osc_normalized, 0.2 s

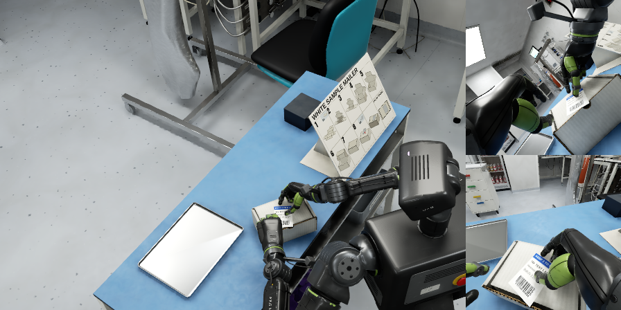R 467 235 99, -2 62 -78, 100 8 4, 17, tips 12 24 124, 15 70 125, 7 43 74, -10 40 66, -21 39 59. L 385 303 135, 71 -7 -70, -68 20 -71, 16, tips 15 -25 125, 15 -68 126, 7 -44 74, -10 -40 66, -21 -39 59. Base. Camera -613 558 1593, 67 -11 -73, -27 -96 -11

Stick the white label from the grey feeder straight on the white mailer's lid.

[0.130, 0.004, 0.043, -0.007, 0.123, -0.016, 0.66, 0.018, 0.000, 0.001, 0.000, 0.000, 0.000, 0.000, 0.000, 0.000, 0.000, 0.000, 0.000, 0.000, 0.000, 0.000, -0.032, -0.187, -0.070, -0.082, 0.044, -0.156, 0.67, 0.000, 0.000, 0.000, 0.000, 0.000, 0.000, 0.000, 0.000, 0.000, 0.000, 0.000, 0.000, 0.000, 0.000, 0.000, 0.000, 0.000, 0.000]
